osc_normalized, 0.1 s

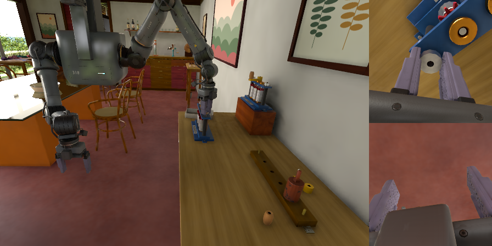R 461 42 783, 0 0 -100, 0 -100 0, 94. L 204 623 967, 0 0 -100, -62 79 0, 27. Base. Camera 1138 466 1303, -92 4 -40, 3 100 4

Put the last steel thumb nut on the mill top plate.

[0.000, 0.000, 0.000, 0.000, 0.000, 0.000, -1.00, 0.000, 0.000, -0.010, 0.000, 0.000, 0.000, 0.65, 0.000, 0.000, 0.000]
